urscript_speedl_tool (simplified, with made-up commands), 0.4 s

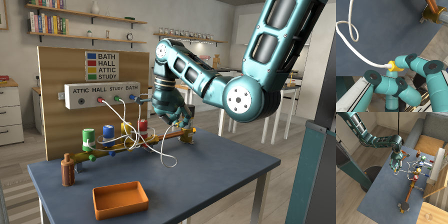R 44 227 714, 35 80 49, 60 -59 55, 22, tips 0 30 106, 12 7 150, -12 7 150. Base. Camera 395, 1 25 97, 100 -6 0

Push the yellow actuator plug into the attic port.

speedl(in_tool([0.116, -0.114, -0.173, 0.03, 0.81, -0.71]), a=5)
rq_move(243)
set_thumb([0.000, 0.000, 0.000])
set_index([0.000, 0.000, 0.000])
set_middle([0.000, 0.000, 0.000])
set_base([0.000, 0.000, 0.000])
